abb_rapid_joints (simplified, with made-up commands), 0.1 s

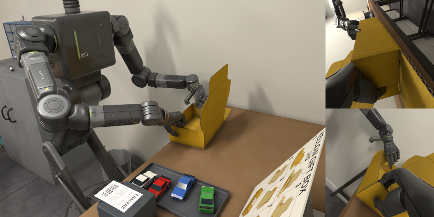R joints 54 23 -76 80 100 -39 -69, 453 58 849, 17 32 -93, -13 95 30, 13, tips 15 36 122, 24 65 124, 6 64 126, -10 43 56, -21 42 51. L joints -1 24 10 89 93 -51 -143, 498 308 850, 91 -2 -42, -3 99 -13, 0, tips 16 -42 124, 17 -53 125, 6 -45 63, -10 -43 56, -22 -42 51. Torso joints 356. Base. Camera 970 -730 1390, -54 73 -41, 82 57 -5
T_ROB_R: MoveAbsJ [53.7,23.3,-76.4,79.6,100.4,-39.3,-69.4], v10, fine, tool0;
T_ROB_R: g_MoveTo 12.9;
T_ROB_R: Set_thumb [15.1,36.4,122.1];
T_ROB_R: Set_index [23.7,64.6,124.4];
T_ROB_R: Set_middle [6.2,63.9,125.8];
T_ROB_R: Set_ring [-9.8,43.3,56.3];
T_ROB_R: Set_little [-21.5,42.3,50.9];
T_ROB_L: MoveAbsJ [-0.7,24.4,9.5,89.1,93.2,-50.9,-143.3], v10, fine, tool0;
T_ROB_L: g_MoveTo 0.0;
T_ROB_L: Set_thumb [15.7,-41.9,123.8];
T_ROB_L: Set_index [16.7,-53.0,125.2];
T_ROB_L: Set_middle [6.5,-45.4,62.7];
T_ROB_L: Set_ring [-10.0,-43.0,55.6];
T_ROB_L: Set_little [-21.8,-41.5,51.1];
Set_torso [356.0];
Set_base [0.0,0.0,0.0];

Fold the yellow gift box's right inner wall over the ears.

T_ROB_R: MoveAbsJ [50.7,23.6,-72.6,78.2,105.5,-40.8,-76.8], v200, fine, tool0;
T_ROB_R: g_MoveTo 0.0;
T_ROB_R: Set_thumb [17.1,59.2,112.2];
T_ROB_R: Set_index [22.0,51.7,119.6];
T_ROB_R: Set_middle [5.3,47.0,117.6];
T_ROB_R: Set_ring [-9.9,43.5,56.1];
T_ROB_R: Set_little [-21.1,42.3,50.8];
T_ROB_L: MoveAbsJ [-0.7,24.2,9.6,88.9,93.6,-51.0,-144.2], v20, fine, tool0;
T_ROB_L: g_MoveTo 0.2;
T_ROB_L: Set_thumb [21.8,-70.5,109.0];
T_ROB_L: Set_index [23.5,-19.9,105.2];
T_ROB_L: Set_middle [6.5,-45.0,63.0];
T_ROB_L: Set_ring [-10.2,-42.5,55.8];
T_ROB_L: Set_little [-21.4,-41.5,51.2];
